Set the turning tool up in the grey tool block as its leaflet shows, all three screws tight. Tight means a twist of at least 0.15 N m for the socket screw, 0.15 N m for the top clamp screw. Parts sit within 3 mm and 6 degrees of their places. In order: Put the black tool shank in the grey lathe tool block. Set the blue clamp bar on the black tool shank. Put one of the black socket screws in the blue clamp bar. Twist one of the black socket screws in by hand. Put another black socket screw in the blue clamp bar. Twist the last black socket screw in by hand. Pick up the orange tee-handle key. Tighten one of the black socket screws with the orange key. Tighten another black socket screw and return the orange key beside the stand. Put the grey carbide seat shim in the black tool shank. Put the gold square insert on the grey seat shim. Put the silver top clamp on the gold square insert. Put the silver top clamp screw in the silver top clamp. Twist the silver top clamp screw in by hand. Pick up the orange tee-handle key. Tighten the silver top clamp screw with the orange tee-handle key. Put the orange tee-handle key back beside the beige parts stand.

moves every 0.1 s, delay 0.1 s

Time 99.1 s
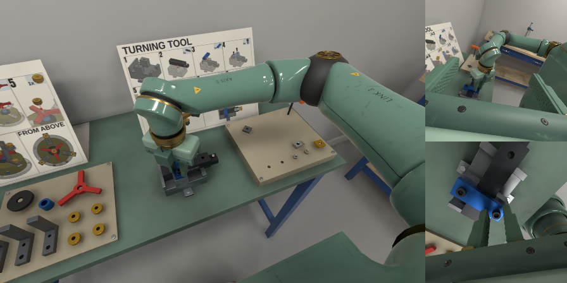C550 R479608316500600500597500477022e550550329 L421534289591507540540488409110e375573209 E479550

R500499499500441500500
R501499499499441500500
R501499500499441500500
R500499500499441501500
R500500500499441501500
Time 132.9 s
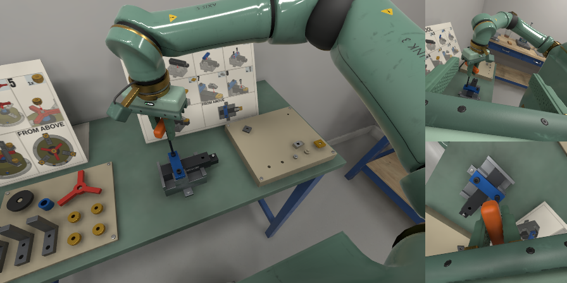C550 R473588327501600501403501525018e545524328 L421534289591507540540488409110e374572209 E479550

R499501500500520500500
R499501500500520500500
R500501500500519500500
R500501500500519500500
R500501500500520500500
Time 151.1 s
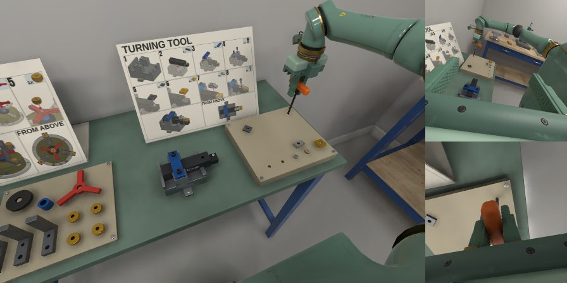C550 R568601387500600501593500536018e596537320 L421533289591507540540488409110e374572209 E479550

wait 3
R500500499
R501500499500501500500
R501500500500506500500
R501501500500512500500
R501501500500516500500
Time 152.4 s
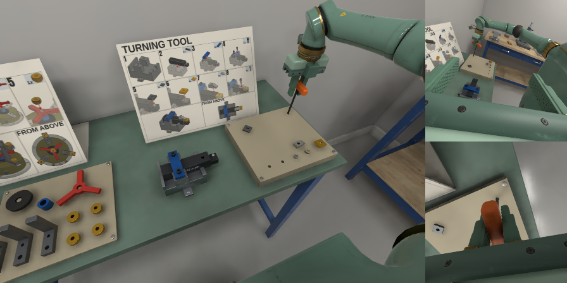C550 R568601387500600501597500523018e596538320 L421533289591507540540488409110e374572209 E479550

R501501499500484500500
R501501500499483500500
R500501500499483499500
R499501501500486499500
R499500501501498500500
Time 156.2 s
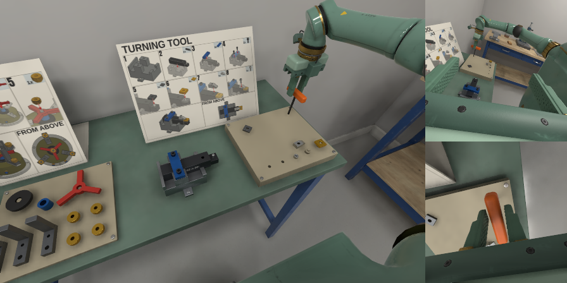C550 R568599387500600501593500537027e597537320 L421533289591507540540488409110e374572209 E479550

R495483497501497501500
R489487493504493502500
R482491489507489503500
R478493486508486505500
R475496485508485506500
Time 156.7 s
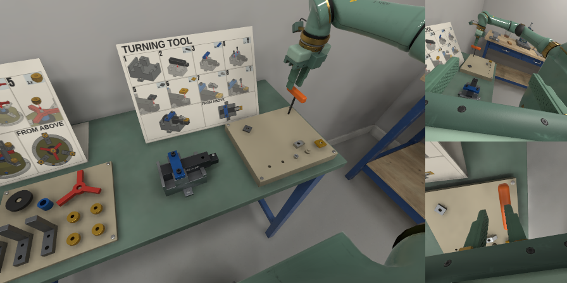C550 R564592385498600505590500543027e601534317 L421533289591507540540488409110e374572209 E479550

R475498484508486506500
R474499484508486506500
R475499484508485507503
R475499484507485508500
R475501484506485508505
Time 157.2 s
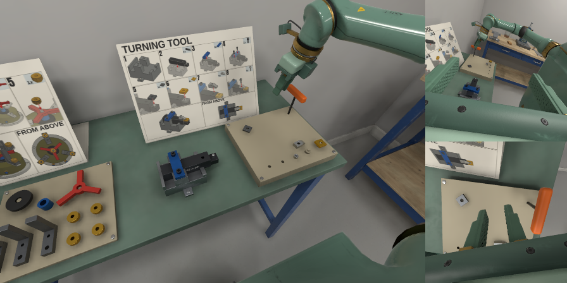C550 R549590376482597519573500568027e608536311 L421533289591507540540488409110e374572209 E479550

R476503486506486508500
R478514486506487508507
R480530486504489507500
R482541487503490506503
R484545489503491505500
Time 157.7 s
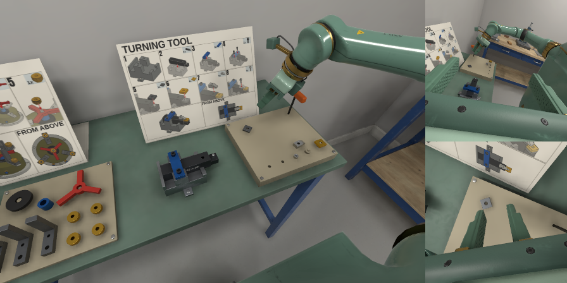C550 R537597368464591523553500585034e612541308 L421533289591507540540488409110e374572209 E479550

R487540491503493505500
R491530493502495504500
R495518496501497502500
R498508498
hold
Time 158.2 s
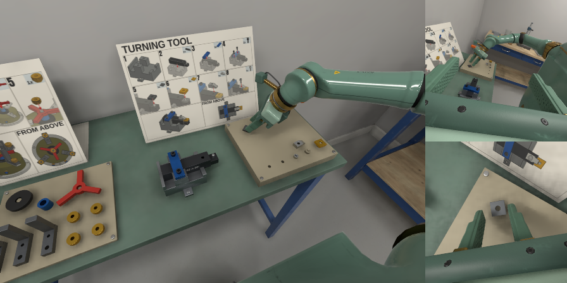C550 R530615364455587521543500590037e610548309 L421533289591508540540488409110e374572209 E479550

hold
hold
R499502502500502500500
R498504504500504500500e497499503
R497508504500504500500e496499504
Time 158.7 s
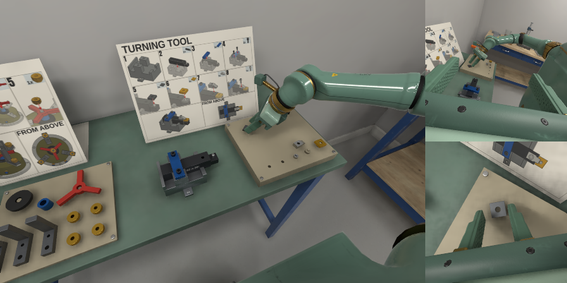C550 R530616364455587522545500589037e610548309 L421533289591507540540488409110e374572209 E479550

R497510503
R498507501
hold
hold
hold
R500500500500500500464
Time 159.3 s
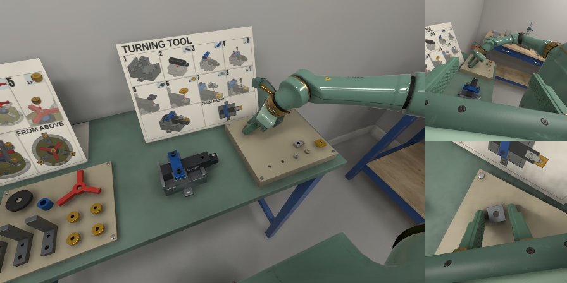C550 R529619365456587523547500588037e608549310 L421533289591507540540488409110e374572209 E479550

hold
hold
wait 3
R499495498500498500500
R496485495500496500500
R491476490500493500500
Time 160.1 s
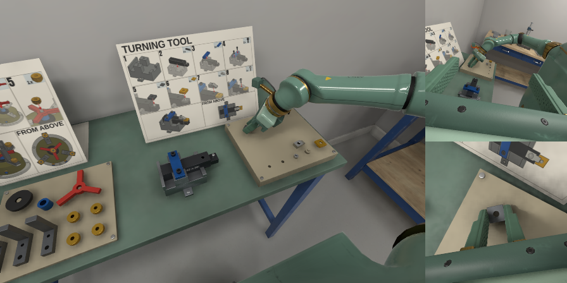C550 R529619365456587523546500589024e608548310 L421533289591507540540488409110e374572209 E479550

R484472482500488500500
R481476478500485500500
R481486478500483500500
R480493478499482501500
R480497477499482501500
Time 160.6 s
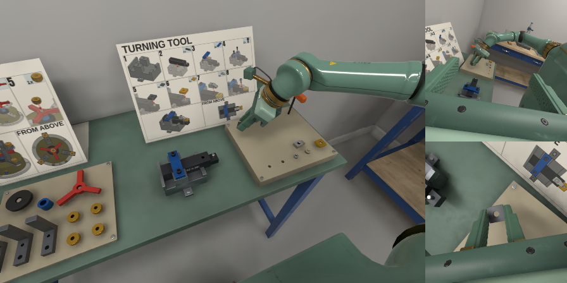C550 R522607357453587515528499596024e608545311 L421533289591507540540488409110e374572209 E479550

R480499477500483500500
R480500477500483500500
R481501477500483500500
R481501477500483500500
R481502477500483500500
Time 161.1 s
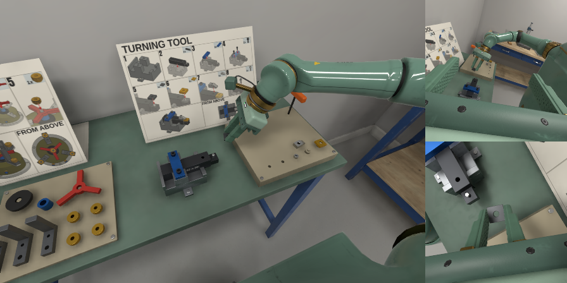C550 R510607344450587496492500600024e602546315 L421533289591507540540488409110e374572209 E479550

R482503478500483500500
R485504481499486500500
R488503485499490501500
R493502491500494501500
R498500496500497500500
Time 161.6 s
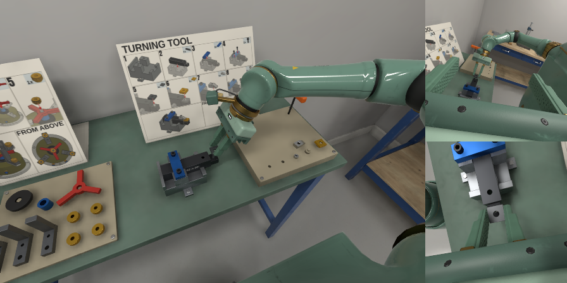C550 R501609333453587483465500594024e595548320 L421533289591507540540488409110e374572209 E479550

hold
hold
R500500500
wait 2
R501501500
R501502501500501500500
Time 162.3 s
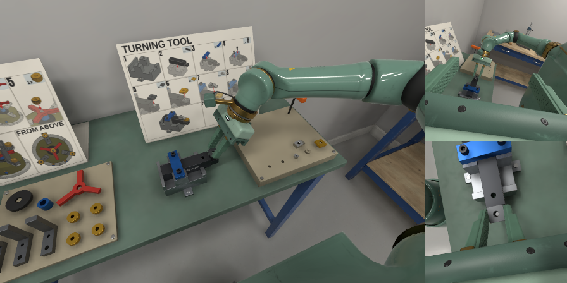C550 R500609332454587481463500593024e594548320 L421533289591507540540488409110e374572209 E479550

R500504501
R500505500
R500505499
R500504500
R500504500
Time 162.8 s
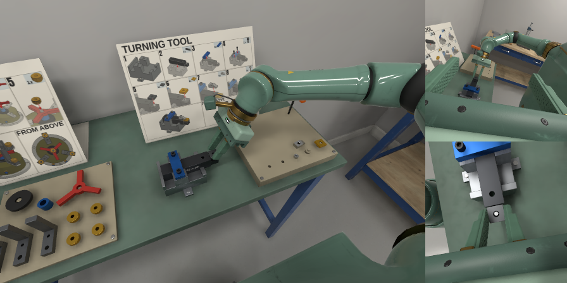C550 R500611332454587482464500593024e594549320 L421533289591507540540488409110e374572209 E479550

R500504500
R500505500
R500505500
hold
R500500500
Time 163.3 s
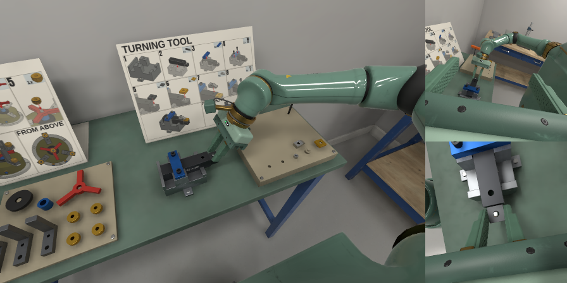C550 R500614332453587482463500593024e593550320 L421533289591507540540488409110e374572209 E479550

hold
hold
hold
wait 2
R500500500500500500510
R500500500500500500508
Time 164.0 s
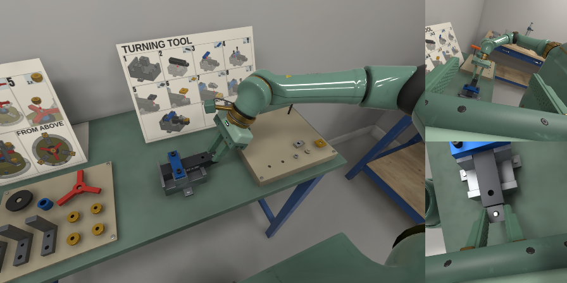C550 R500613332453587482464500593024e593550320 L421533289591507540540488409110e374572209 E479550

hold
hold
R501498499
R501495499
R502491500500501501500
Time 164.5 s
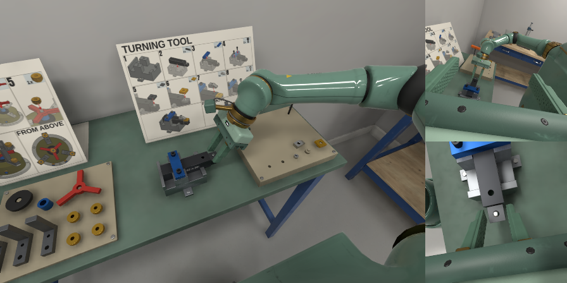C550 R500613332454587482464500593032e594550320 L421533289591507540540488409110e374572209 E479550

R507487501500505500500
R517486503500510500500
R529489505500516500500
R538494507500521500500
R542497508500523500500
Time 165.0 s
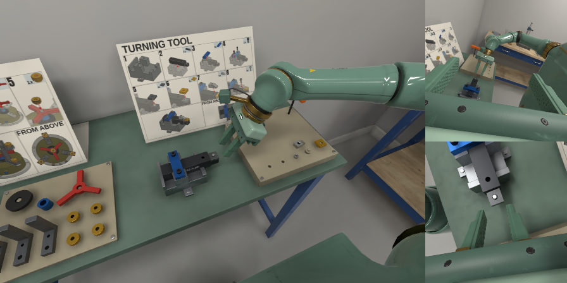C550 R510607334451586491482500598032e602547315 L421533289591507540540488409110e374572209 E479550

R542499508500524500500
R542499507500523500500
R542499508500523500500
R543500508500524500500
R543500508500524499503
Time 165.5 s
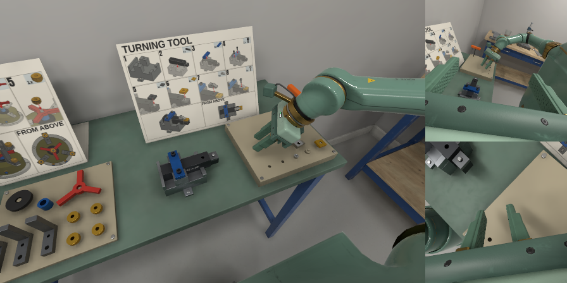C550 R533607339451586513526500597032e620543298 L421533289591507540540488409110e374572209 E479550

R544500508500524499500
R544500507500524500500
R544500507500524500500
R544500507500523499500
R544501507500523499500
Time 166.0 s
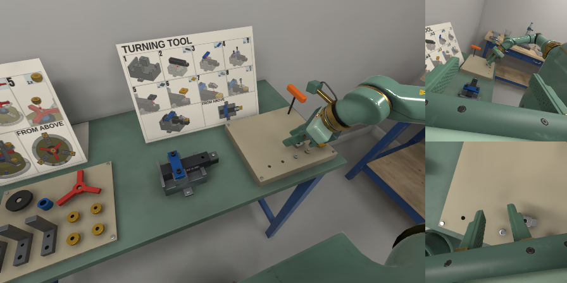C550 R557607343462586533566500575035e630538281 L421533289591507540540488409110e374572209 E479550

R544504507500523500500e507496478
R543509506500523500500e505500481
R539511506500521499503
R531512505500516499500
R520510503500510500500
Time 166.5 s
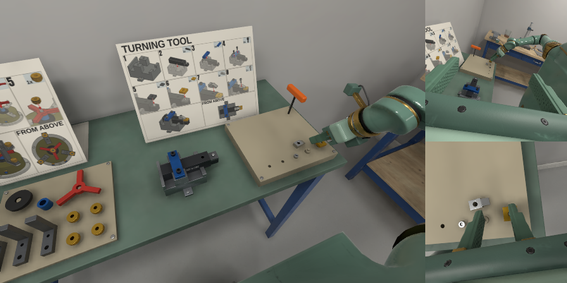C550 R579611347479587545591500542038e633536270 L421533289591507540540488409110e374572209 E479550

hold
R502501500
hold
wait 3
R500503501
R500507503500499500500
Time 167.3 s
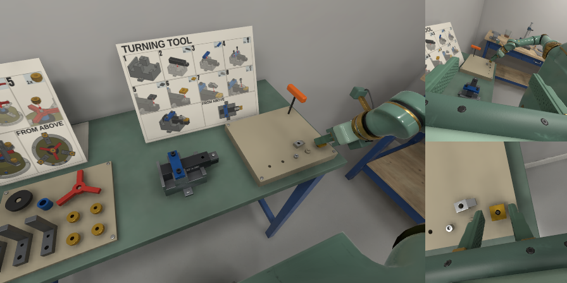C550 R583613348481587546593500537038e634535269 L421533289591507540540488409110e374572209 E479550

R500509504
R499509503
R499505501
hold
hold
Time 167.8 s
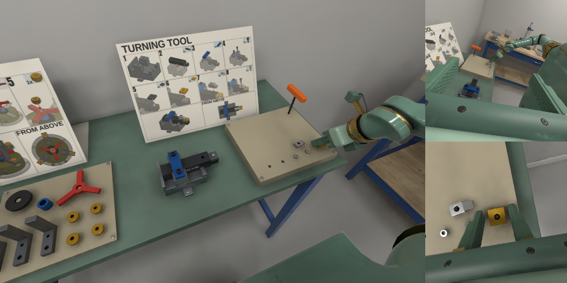C550 R583617349481587546593500537038e633536272 L421533289591507540540488409110e374572209 E479550

R500500500500500500462
R500500500
hold
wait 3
R500497499
R500493499
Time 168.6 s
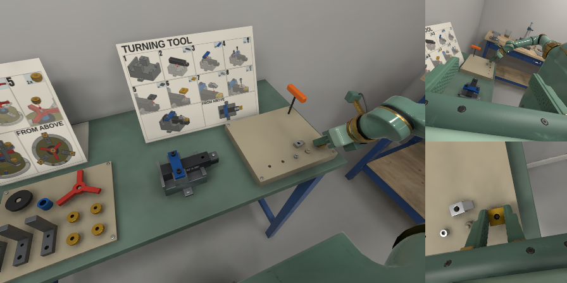C550 R583617349481587546593500537025e633536272 L421533289591507540540488409110e374572209 E479550

R497487499501498500500
R491481499500495500500
R480479497500490500500
R467481494500483500500
R458487493500479500500
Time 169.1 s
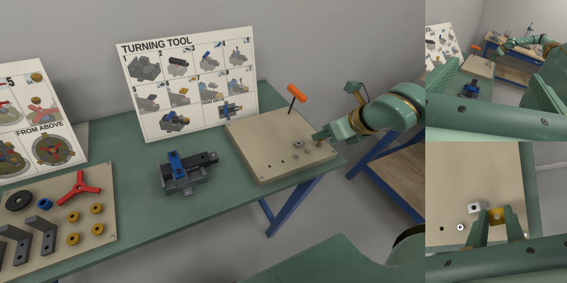C550 R577609348476586544588500548025e633535271 L421533289591507540540488409110e374572209 E479550

R455493492500477500500
R455498491500476500500
R455499491500476500500
R455499491500476501500
R455499491500476501500
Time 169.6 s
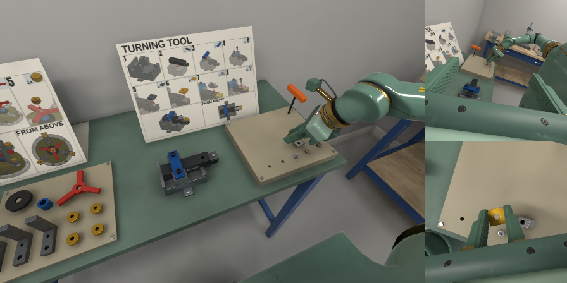C550 R552606343460587530559499581025e630538282 L421533289591507540540488409110e374572209 E479550

R456500491499476500500
R456499491500477500500e479509533
R456499490500477501500e476507533
R457500490500477500500e474506533
R457500490500476500500
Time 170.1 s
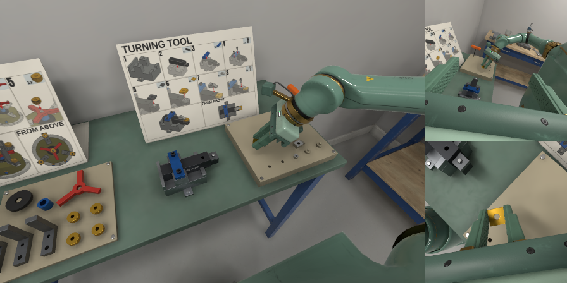C550 R528606338451587509518500598025e620544299 L421533289591508540540488409110e374572209 E479550

R457500491500476500500
R459501491500477501500
R460503491500478501500
R465503492500481500500
R474504494500485500500
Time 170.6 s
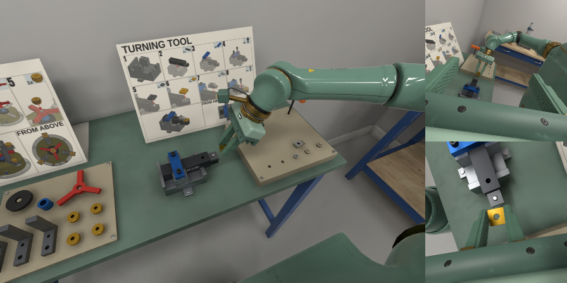C550 R505608333452587487474500597025e602548316 L421533289591508540540488409110e374572209 E479550

R484503496500491500500
hold
hold
R501499499500500501500
hold
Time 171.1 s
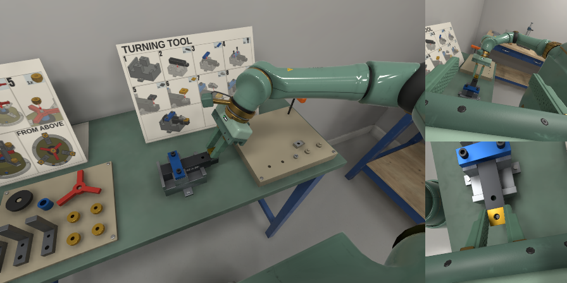C550 R499609332454587482464500593025e593549321 L421533289591507540540488409110e374572209 E479550

hold
R500500500
R501501500
R501503500
R501504500
R500504500
